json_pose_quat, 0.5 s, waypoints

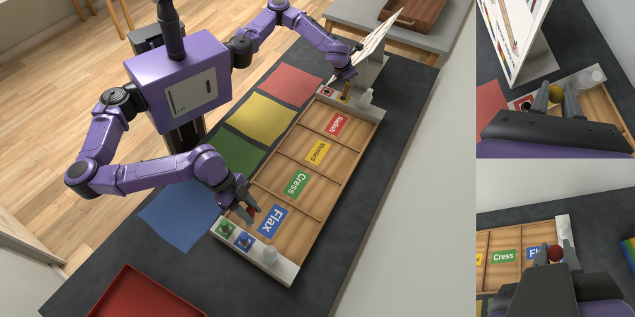R 612 -87 1046, 61 26 -75, 39 -92 0, 30. L 322 655 954, 13 56 -82, 98 -22 0, 27. Base. Camera 864 -283 1800, -47 30 -83, 56 83 -3
{"right": {"position": [0.612, -0.087, 1.046], "rotation": [0.071, -0.916, -0.187, -0.348], "gripper": 0.030}, "left": {"position": [0.322, 0.655, 0.954], "rotation": [0.187, -0.744, -0.596, -0.236], "gripper": 0.027}, "base": [0.000, 0.000, 0.000]}

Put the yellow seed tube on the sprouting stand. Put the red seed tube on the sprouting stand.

{"right": {"position": [0.612, -0.085, 1.046], "rotation": [0.071, -0.915, -0.188, -0.349], "gripper": 0.020}, "left": {"position": [0.322, 0.655, 0.947], "rotation": [0.186, -0.745, -0.596, -0.236], "gripper": 0.017}}
